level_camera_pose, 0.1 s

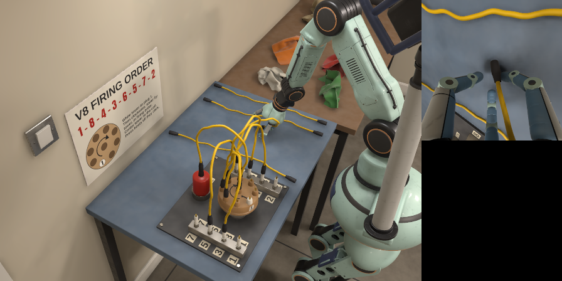R 215 1058 1185, -35 93 15, 71 36 -61, 36, tips 0 -26 146, 23 13 146, -22 13 147. Base. Camera 1904, 1 69 73, 100 -1 0
R554765546465593515571536439036t500500500i500500500m500500500 B500500500

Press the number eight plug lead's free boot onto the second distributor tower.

hold
